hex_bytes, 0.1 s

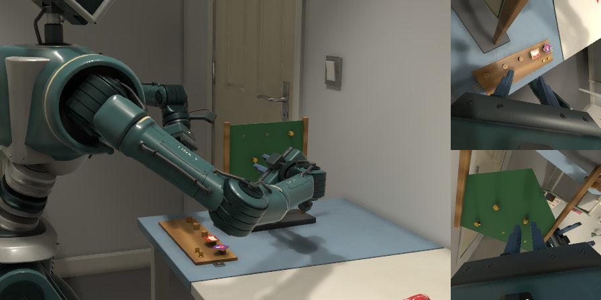R 95 349 1564, -44 0 90, -69 65 -34, 21. L -81 379 1543, 25 86 -45, -26 -39 -89, 49. Base. Camera 522, 0 20 98, 100 -1 0

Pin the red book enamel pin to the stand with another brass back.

800800800800800800CFF85C8B48D38DB77C7188ED800800800
